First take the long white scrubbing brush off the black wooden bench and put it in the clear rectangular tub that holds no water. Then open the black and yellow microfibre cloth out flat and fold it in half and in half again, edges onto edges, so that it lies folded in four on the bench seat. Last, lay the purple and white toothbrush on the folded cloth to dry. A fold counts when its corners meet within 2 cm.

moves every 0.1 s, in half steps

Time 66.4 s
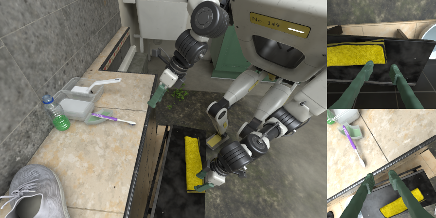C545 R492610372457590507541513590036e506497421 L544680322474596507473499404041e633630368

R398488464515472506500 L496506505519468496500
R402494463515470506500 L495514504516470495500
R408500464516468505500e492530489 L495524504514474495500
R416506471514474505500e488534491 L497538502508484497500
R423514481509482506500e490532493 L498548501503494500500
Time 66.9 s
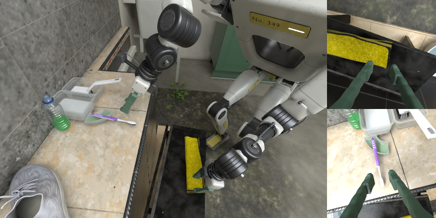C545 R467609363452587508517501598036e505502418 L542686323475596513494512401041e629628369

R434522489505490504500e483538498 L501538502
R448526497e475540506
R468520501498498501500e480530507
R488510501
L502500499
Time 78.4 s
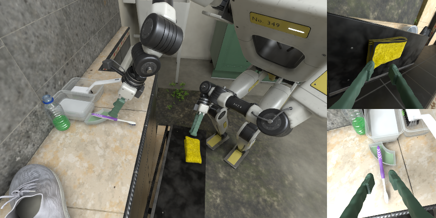C545 R457614362451587507514500599036e501510419 L547681391471575441496437422036e611618354

L521438494514500499500
L532458443509500498500
L538474411
L538480404500498500500
L539482403
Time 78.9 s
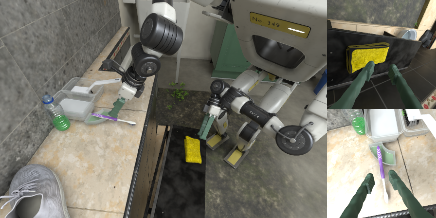C545 R457614363451587507514500599036e501510419 L555672374471579446496443418036e622620337

L538484404
L538484404
L538484404
L539482406
L537482407
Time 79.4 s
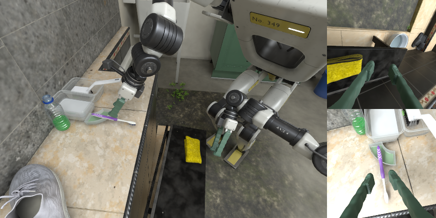C545 R457614362451587507514500599036e501510419 L566667349471579446496442418036e638616316

L536482408
L535484414e563470440
L529488428
L521490444
L513494470
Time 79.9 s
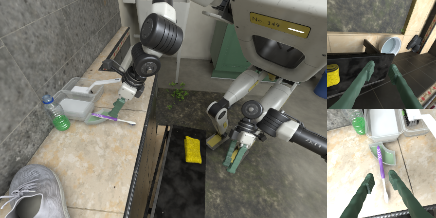C545 R457614362451587507514500599036e501510419 L574663329472579446496442418036e655610303

hold
L500500500
hold
R500504500
R496520501
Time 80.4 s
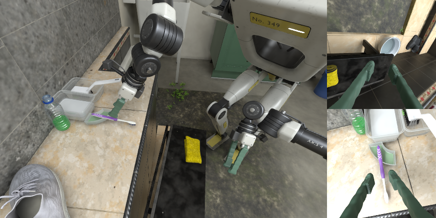C545 R457615362451587507514500599036e501510419 L574663329471579445496442419036e655610302

R490540503
R485552504
R485552504
R487542502e488542497
R491532502e489536498
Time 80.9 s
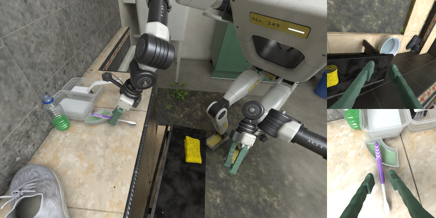C545 R454627363451587507514500599036e498519418 L574663329471579445496442419036e655610302

R497518502500502500500
hold
hold
R500500500
R498500501498500501471
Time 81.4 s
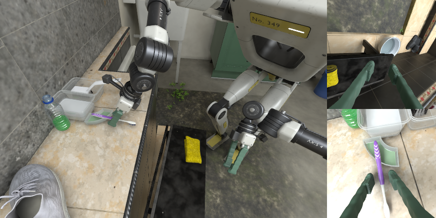C545 R454628363451587508515500599036e498522418 L574663329472579445496442419036e655610302

hold
R500500500500500500500
hold
hold
R500500500
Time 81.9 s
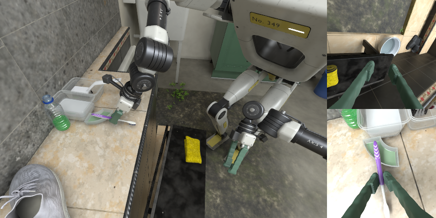C545 R454628363451587507515500599010e498522418 L574663329472579445496442419036e655610302

hold
hold
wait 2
R500470500
R504440499500498500500
R526430501502494499500
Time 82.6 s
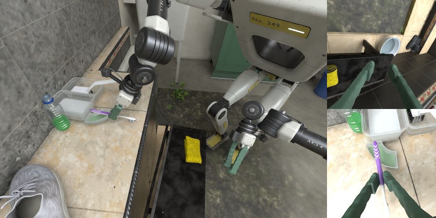C545 R454620363450587507514500599010e498517419 L574663329472579445496442419036e655610302

R547444502503490498500
R564468502504480495500
R572490503506470491500
R585500503506464488500e499470518
R598500504506464488500
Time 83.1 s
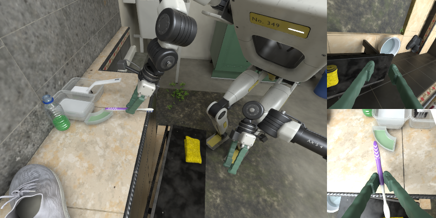C545 R474614364455589498489496599010e497507425 L574663329472579445496442419036e655610302

R605502503507464490500
R606504505507464490500
R605510503506464488500
R602518506506464488500e506494495
R596532505506464488500
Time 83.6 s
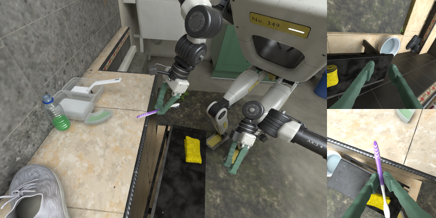C545 R502617366465593490456493590010e499504425 L574663329472579445496442419036e655610302

R589540505504464489500
R578548507502464493500
R565554506498464497500
R559562506496462498500e495538486
R555568506498462497500e495542486
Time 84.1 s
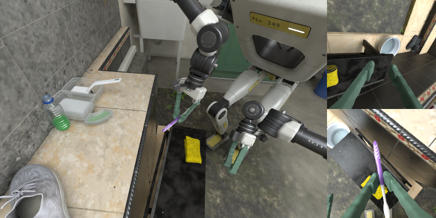C545 R521631367474594480428495569010e499511421 L574663329472579445496442419036e655610302

R553576508498462497500
R552584509496462498500
R552588509496462498500
R552588509496464498500e493572490
R553588508496464498500e487590502
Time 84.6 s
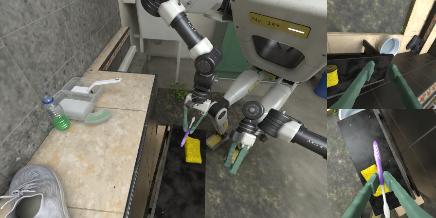C545 R535654369484594470409498541010e497529417 L574663329472579445496442419036e655610302

R552586509496462498500e480606520
R544576509496462498500e473608538
R538568507496464498500e477594542
R534572505496474498500e485598544
R526580505497484500500e500592533
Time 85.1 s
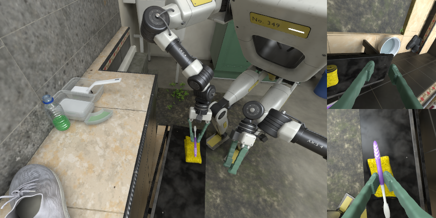C545 R546675371495594465401500513010e493556424 L574663329471579445496442419036e655610302

R516588505499492498500e507594532
R508588501e510590533
R503574500e512570526
R500552500e510548520
R500526500e505528514
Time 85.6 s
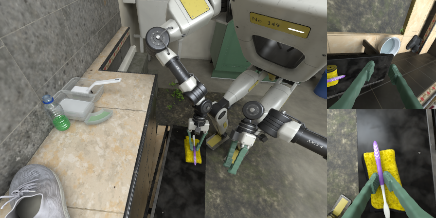C545 R548694371497594465401500510010e496576431 L574663329471579445496442419036e655610302

Re500512507
R500500500
hold
R500500500500500500518
hold
hold
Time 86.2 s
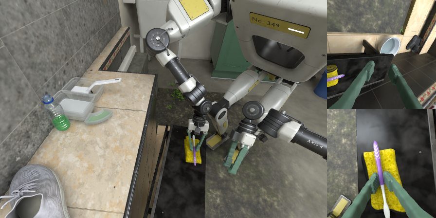C545 R548694371497593464401500510013e496578432 L574663329472579445496442419036e655610302

hold
hold
hold
hold
hold
R498470501
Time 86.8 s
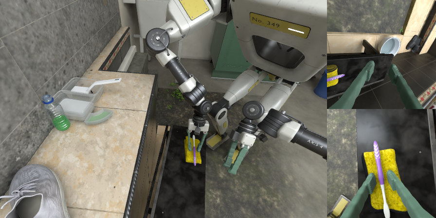C545 R548694371497593464401500510028e496577432 L574663329472579445496442419036e655610302

R500440507501502502500
R504420525
R509414546e474448509
R510414563e474446512
R512418569e479448508
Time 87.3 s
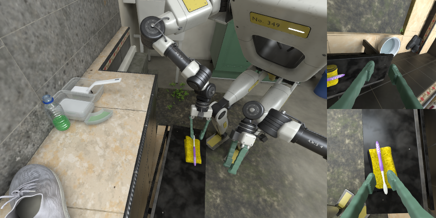C545 R549674380496593464401500511028e490566434 L574663329471579445496442419036e655609302

R513422570e484448499
R512424566e490446490
R510438557e497450482
R507454542
R505476524
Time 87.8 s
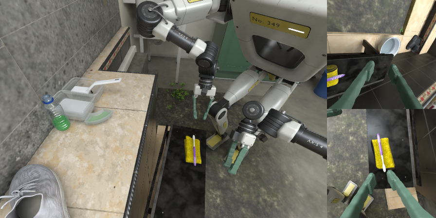C545 R552656396496593464401500511028e487553433 L574663329471579445496442419036e655610302

hold
R500500500
hold
hold
hold
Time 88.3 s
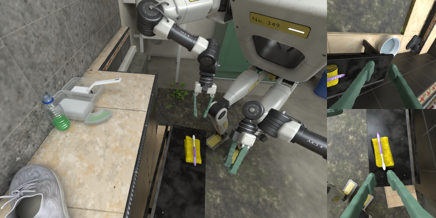C545 R552655397496594465401500511028e488552432 L574663329472579445496442419036e655610302

hold
hold
hold
hold
hold
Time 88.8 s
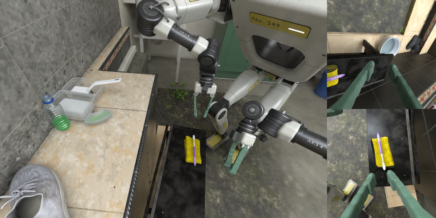C545 R552655397496594465401500511028e488552432 L574663329472579445496442419036e655610302

done
